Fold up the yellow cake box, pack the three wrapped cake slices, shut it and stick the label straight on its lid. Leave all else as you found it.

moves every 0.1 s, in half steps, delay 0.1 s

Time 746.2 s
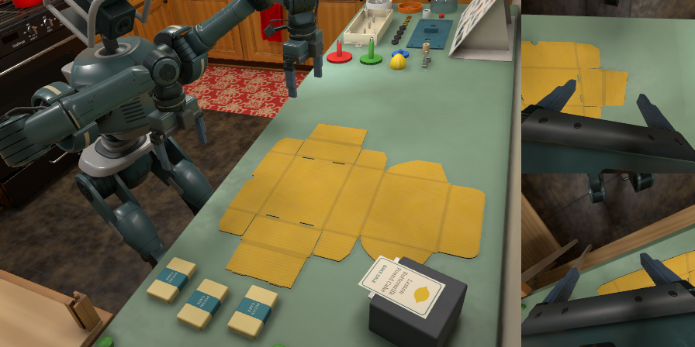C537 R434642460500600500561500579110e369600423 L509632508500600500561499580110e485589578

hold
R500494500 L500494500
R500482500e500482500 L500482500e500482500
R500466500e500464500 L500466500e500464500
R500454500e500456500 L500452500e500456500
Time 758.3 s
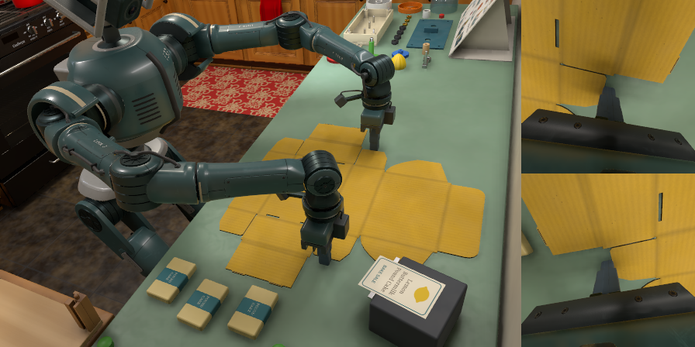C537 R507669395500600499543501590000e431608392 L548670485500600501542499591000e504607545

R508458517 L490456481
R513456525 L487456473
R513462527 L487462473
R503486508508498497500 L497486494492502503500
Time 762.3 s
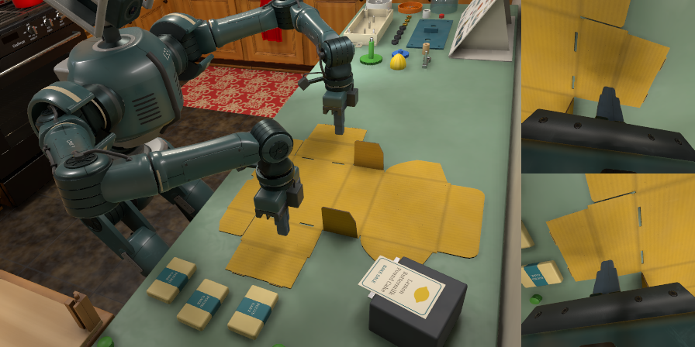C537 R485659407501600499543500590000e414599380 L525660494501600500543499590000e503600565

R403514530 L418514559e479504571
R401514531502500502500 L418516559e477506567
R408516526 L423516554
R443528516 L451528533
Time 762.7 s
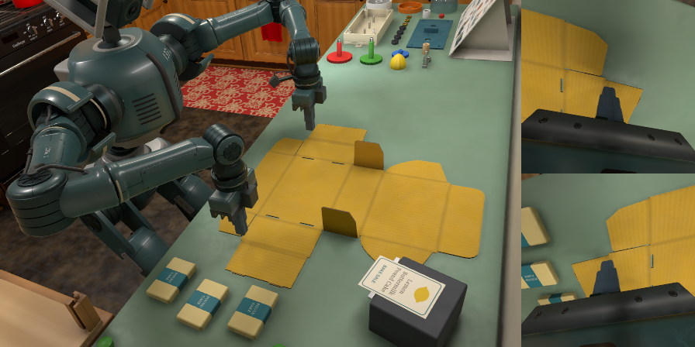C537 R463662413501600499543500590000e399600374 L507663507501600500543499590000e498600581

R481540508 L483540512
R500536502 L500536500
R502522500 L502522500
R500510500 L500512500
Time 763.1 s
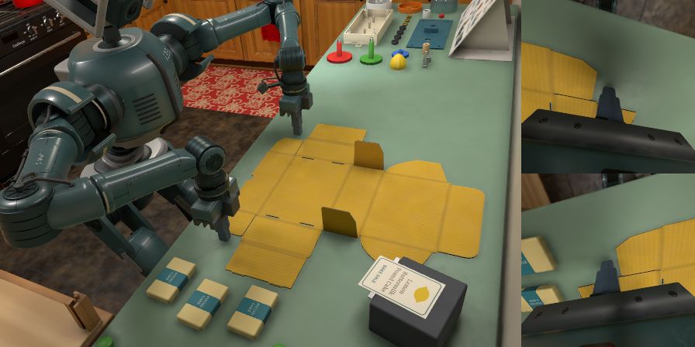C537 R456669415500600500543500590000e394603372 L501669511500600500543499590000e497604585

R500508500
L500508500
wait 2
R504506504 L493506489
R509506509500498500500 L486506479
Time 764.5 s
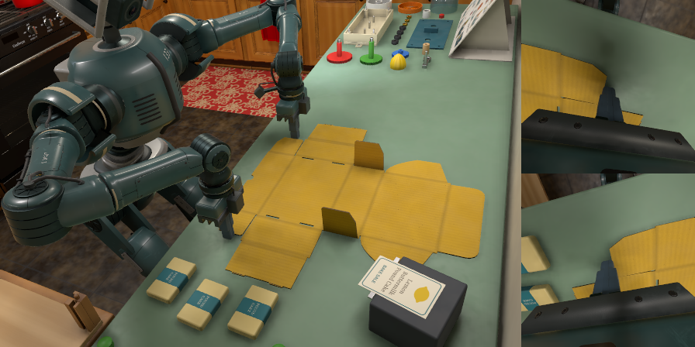C537 R458668417499600499542501591000e397603373 L498670507501600502542498591000e498603581

R511456525e517476508 L487456475
R513464527e517474508 L487462473496500502500
R502486504508498495500e490496499 L498488496490500505500
R490516479513498493500 L510516521486500505500
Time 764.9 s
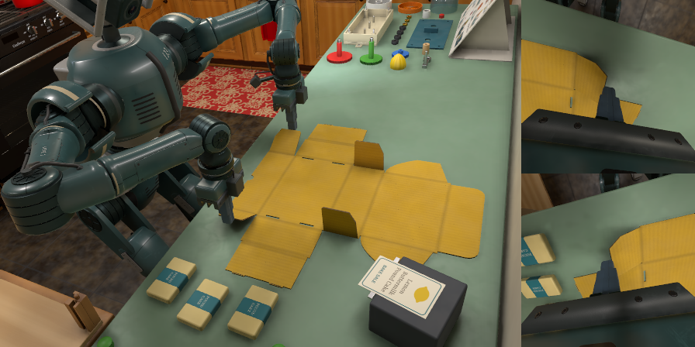C537 R459660419499600499543501591000e400598374 L497661505501600502542498591000e499599578

R487542471515500492500 L515542529486500505500
R490554481514500495500 L510554519486500505500
R502540500512500495500 L500540500488500505500
R510514517510500495500 L492514483490500505500e500504502
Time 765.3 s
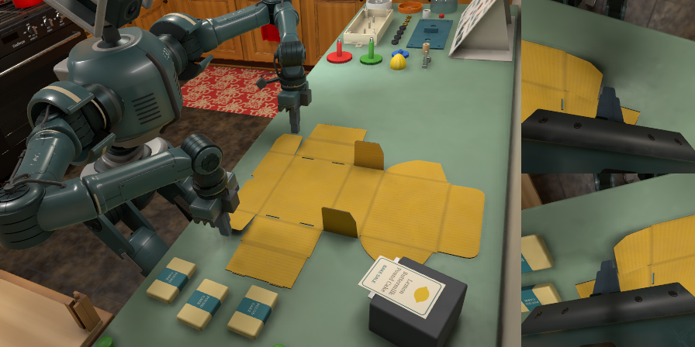C537 R457666415504600509542491590000e391604372 L499667509496600492542509590000e495605588

R510486521512500495500 L492486479488500505500e500494498
R508470517513500493500 L492470483486500505500e495490507
R508466521515500492500 L490466479485500508500e495496509
R511470525514500495500 L487470475487500507500e498500504
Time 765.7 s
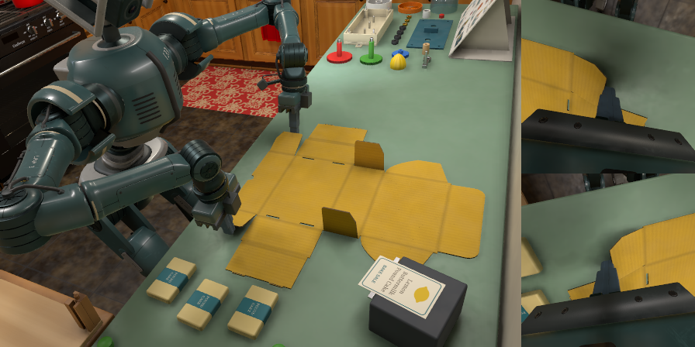C537 R459665418508598517541481589000e389605371 L498666506493598483542518589000e495605589

R513474529510500497500 L487474473490500505500e503496494
R515478533 L485476467e510488481
R518480538 L482478460
R521482544 L477482454
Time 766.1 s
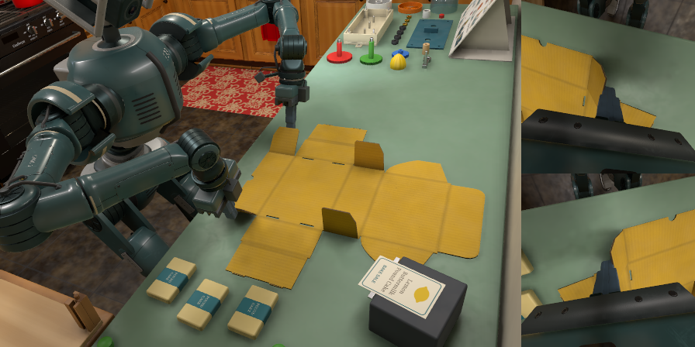C537 R461659424511597524541474587000e391603372 L495660500489597477541525588000e495603587

R521492548 L477492452
R523500548 L479502452
R523512546e548490517 L479514452
R523524546e546494517 L479524454
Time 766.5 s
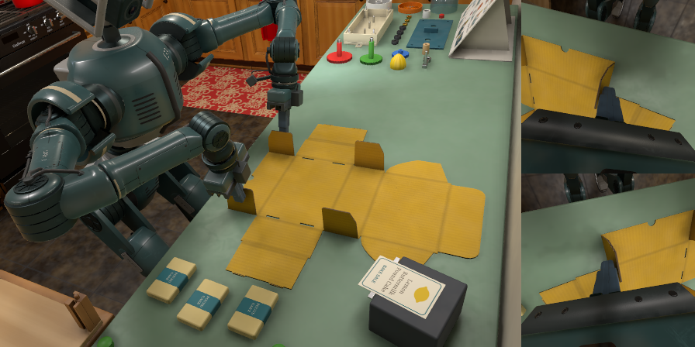C537 R466657434511597524541474588000e401602374 L490658490489597477541525588000e500601577

R518532538e542510516 L482534460
R513538529e531516511 L485538469
R505536514e517514506 L495536486
R500530500 L500530502
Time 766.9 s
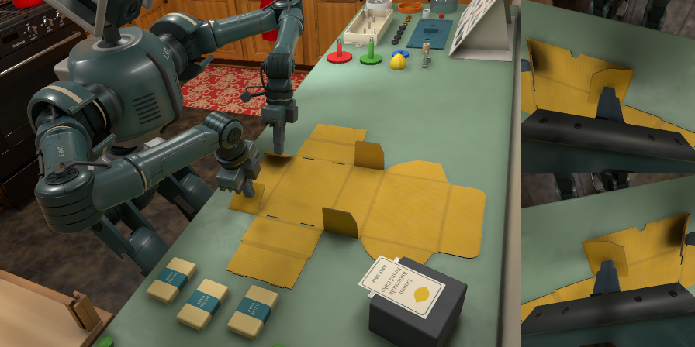C537 R470663443511597524541474587000e410602378 L486664481489597477541525588000e503603568

R498518496 L503518506
R497504494498500500500 L503504506
R492484485 L508484515502500500500
R487466473496500502500 L513466527506500497500
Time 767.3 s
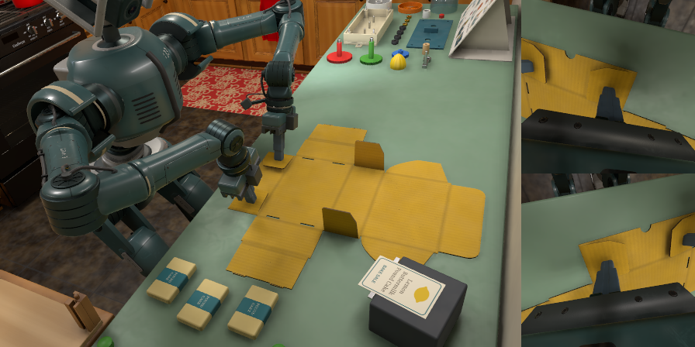C537 R470667443511596524541473587000e410604378 L486668481489597476541526588000e503605568

R482462460490500505500 L518460540510500495500
R477468450485500508500 L523468550515500492500
R474480444479500510500 L526482556519500492500
R468490447477498510500 L530490557523498490500e492474515
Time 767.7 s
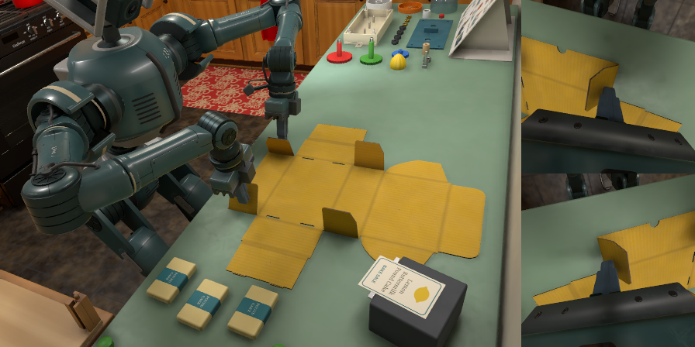C537 R466660434508598517542481589000e405600376 L490661490493598484541518589000e501601573

R442498480481500506500 L545492550523484492500
R419500518484500500500e473484495 L558492534517468494540
R430500546487500495500 L565496507510452497540
R454502563489500495500 L567500483504442498540
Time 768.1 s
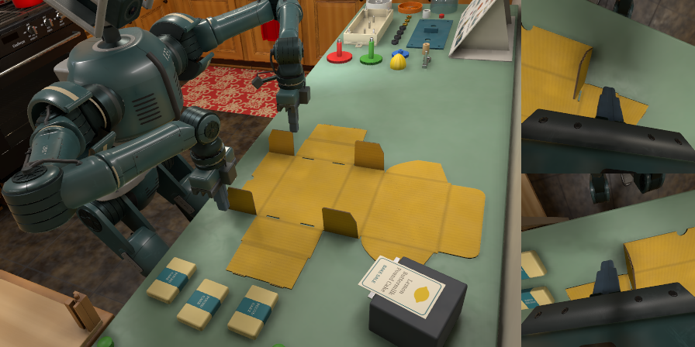C537 R456659429504600504542495591000e399597374 L498659499499600497534503594000e499597576

R488502580491500495500 L567504471502436500540
R514500593495500494500 L567504469500434500540
R530500597497500492500e607478565 L567504469500436500540
R538502595497500492500e602480576 L565504469500436500540
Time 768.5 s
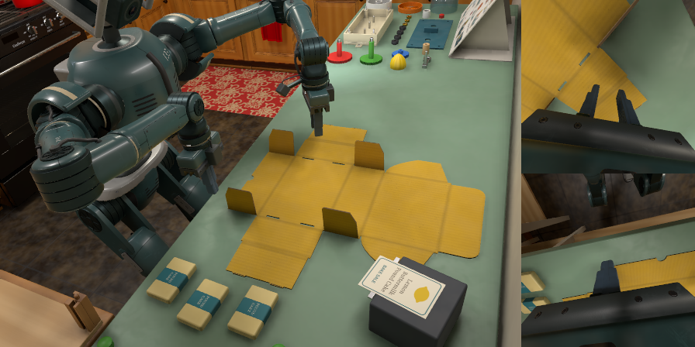C537 R450659447509599495542501591000e414593381 L515659495500600501484499599037e502597568

R546502592497500492500e593486581 L563504467500436498540
R552504589497500494500e581492582 L563506465498436498540
R555506587500500496500 L564506457498438498533
R555510587500500496500 L565510449500442500500
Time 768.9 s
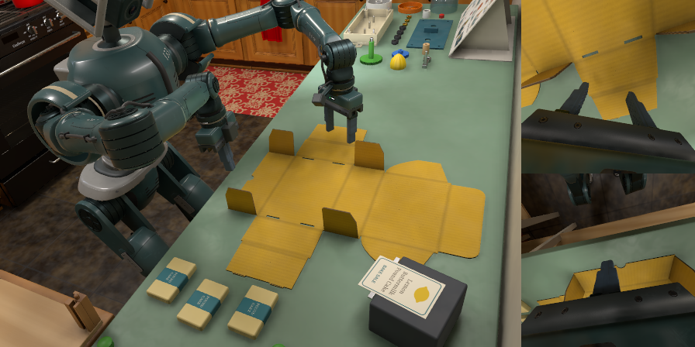C537 R459659468514599493542501591000e435590399 L529660488500600500439499579073e503598558

R555514585 L562512441500446500500
R555516581 L554514440500450498500
R547516561 L524512445500468498500
R536512538 L495510452
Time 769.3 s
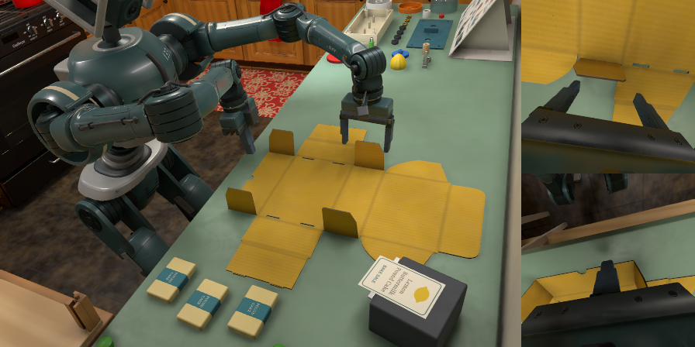C537 R471662487515599492542501591000e447592418 L542662476499600501411499546097e503601539

R523506524 L484504463
R512502519 L487502475
R507500513 L492500485
R505500506 L495500490
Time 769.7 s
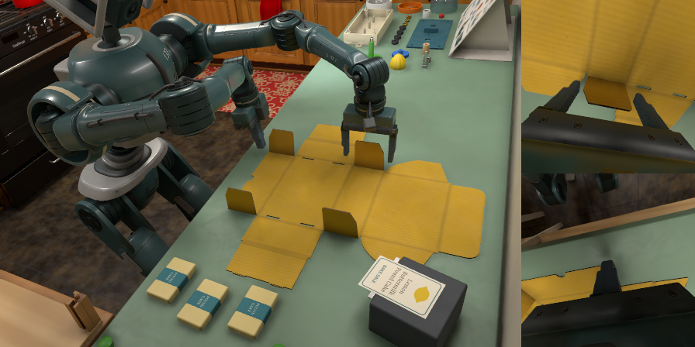C537 R476664494515599493542500591000e450594426 L541664468500600501409500542097e502603531

R502500502
hold
hold
hold
hold
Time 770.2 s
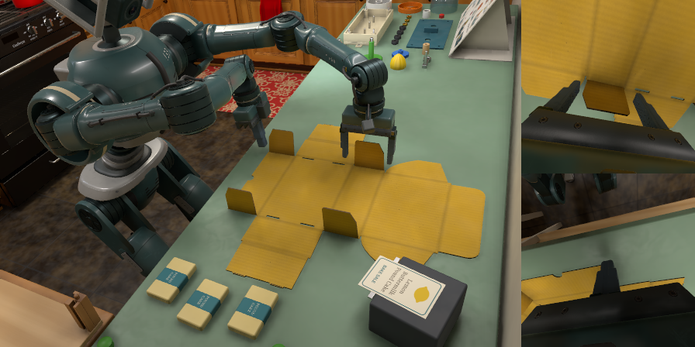C537 R477664495515599493542500591000e451594427 L540664467500600501409500542097e501603531

R506500497 L494496503
R514500495 L489494507500498500500
R512500495 L491496507
R508498497 L492498503
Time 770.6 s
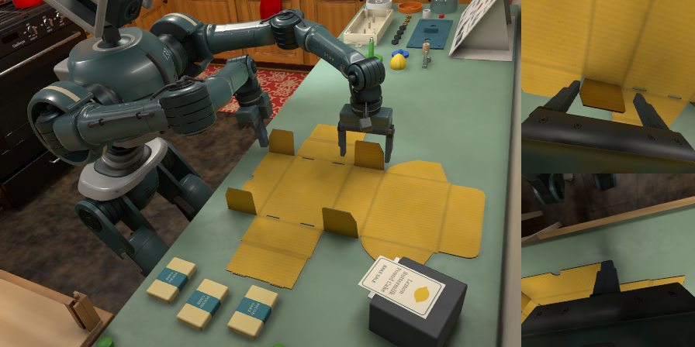C537 R479664494515599493542500591000e451595426 L539663468500600500409500542097e502602532

R510490495 L492492503
R513482493500500498500 L488486505
R519472490497500494500 L485480506500500504500
R525466487495500490500 L479476506503502506500
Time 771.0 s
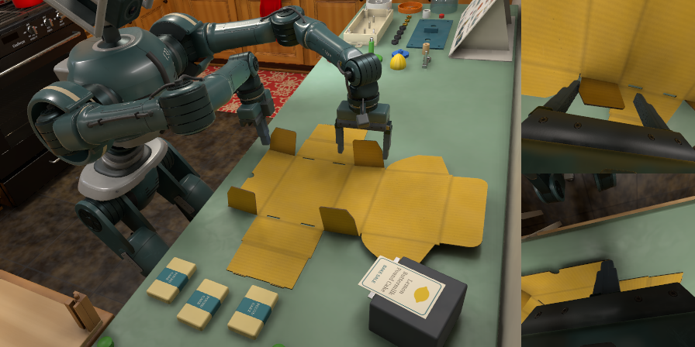C537 R480661494515599493541500591000e450594426 L537661468501600500409501541098e502601534

R533464485495502486500 L475474509503502506500
R538464480492502483500 L471474511503500508500
R544468475490502477500 L469476511503500508500e499480512
R547476473487500473500 L467480512503502508500
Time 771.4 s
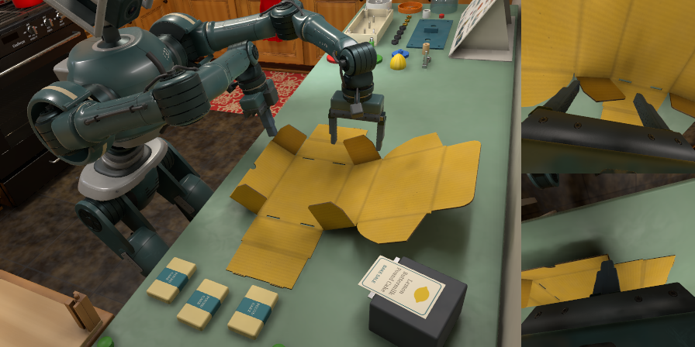C537 R485654491523597490541500591000e449589426 L534655470499600501409498541098e502598537

R548486475485500469500 L465482514
R546492475485500467500 L467486513502500504483
R542496478485500467500 L473492511
R540498478485502469500 L481496506502500504471
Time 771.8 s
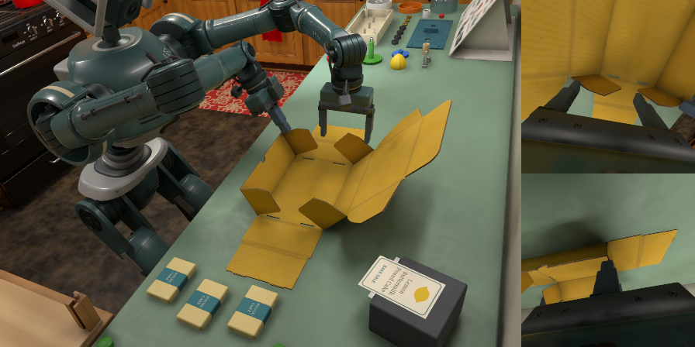C537 R495649486546587480541500591000e448584427 L527650473497600502409496542091e502594541

R536504480487502473500 L483500506
R534510480490500479500 L481502506500502502480
R528512483490500483500 L481504506
R523514486493500487500 L481506508
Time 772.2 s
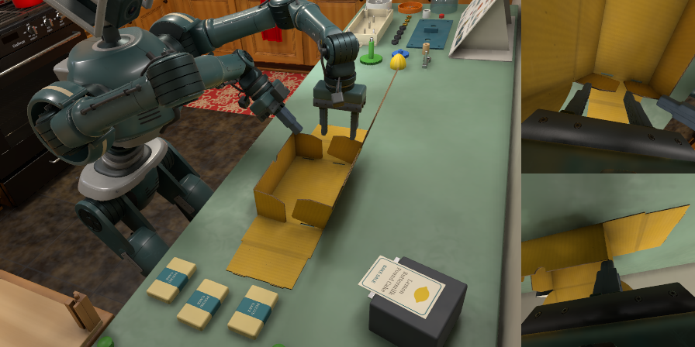C537 R502649483561574473542499591000e448582429 L524650474497600502409496542058e502593544

R513512493495500494500 L477508510502500504500
L473510511
L475514511500500500500
L477516510
